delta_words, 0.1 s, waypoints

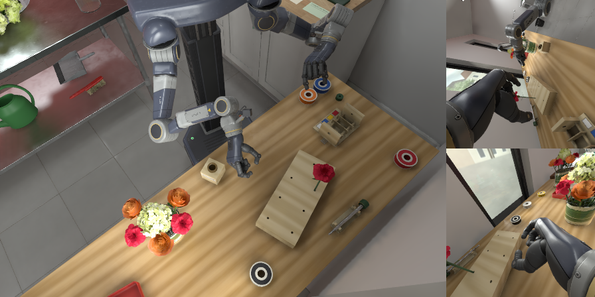R 56 908 404, 68 61 -41, -50 -2 -86, 17, tips 17 24 106, 17 70 108, 6 43 74, -10 40 66, -22 39 59. L 285 830 703, 12 76 -64, 85 25 46, 48, tips 15 -4 125, 15 -90 126, 6 -44 74, -10 -41 66, -21 -39 60. Base. Camera 1938, -5 88 47, 100 6 0

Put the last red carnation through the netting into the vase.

R right 51 down 11 near 3 tipright 2 close 1t500499501i500499500m500500500r500500500l501499498 L right 0 tipaway 0 close 1t500500500i500501500m500500500l500500500 B500500500
